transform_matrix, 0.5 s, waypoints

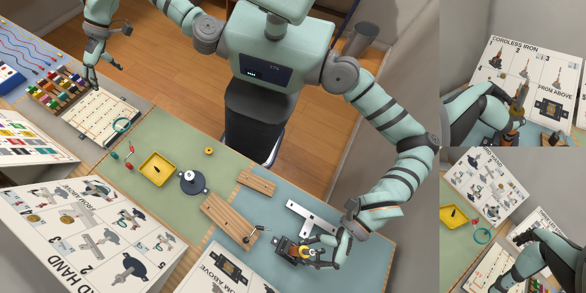R 443 -420 238, 0 0 -100, 98 -21 0, 81, tips 13 -10 103, 18 89 104, 3 90 105. L 649 284 129, 35 -79 -51, -92 -40 0, 10, tips 13 -22 104, 13 -54 105, 6 -36 58. Base. Camera 719 95 694, -40 -20 -90, -42 91 -2
right matrix: 0.206 0.979 -0.002 0.443 0.979 -0.206 0.003 -0.420 0.002 -0.003 -1.000 0.238; gripper: 0.081; thumb: 0.013 -0.010 0.103; index: 0.018 0.089 0.104; middle: 0.003 0.090 0.105
left matrix: 0.205 -0.915 0.347 0.649 -0.462 -0.403 -0.790 0.284 0.863 0.002 -0.505 0.129; gripper: 0.010; thumb: 0.013 -0.022 0.104; index: 0.013 -0.054 0.105; middle: 0.006 -0.036 0.058
base: 0.000 0.000 0.000

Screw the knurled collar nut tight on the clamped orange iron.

right matrix: 0.206 0.979 -0.002 0.443 0.979 -0.206 0.002 -0.420 0.001 -0.002 -1.000 0.238
left matrix: -0.031 -0.998 -0.059 0.650 -0.498 0.067 -0.864 0.287 0.866 0.002 -0.499 0.130; gripper: 0.000; thumb: 0.018 -0.061 0.083; index: 0.021 -0.019 0.083; middle: 0.006 -0.036 0.054
